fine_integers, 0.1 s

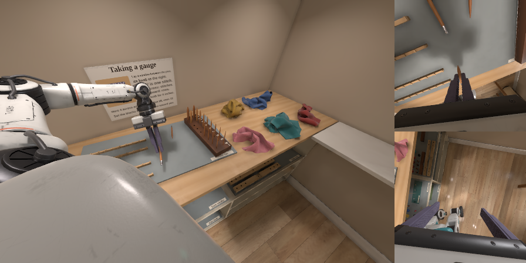R 274 -280 331, 15 3 -99, -29 -95 -8, 128. L 310 453 88, -15 -42 -90, 81 -57 13, 9. Base. Head 42 41. Camera 132 57 545, 56 51 -66, 67 -74 0
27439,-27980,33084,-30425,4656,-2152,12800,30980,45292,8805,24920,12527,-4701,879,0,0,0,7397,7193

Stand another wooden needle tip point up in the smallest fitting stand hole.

27457,-28008,33102,-30419,4653,-2155,12800,33588,45643,10954,25907,11605,-2891,0,-1,-2,-3,7377,7196
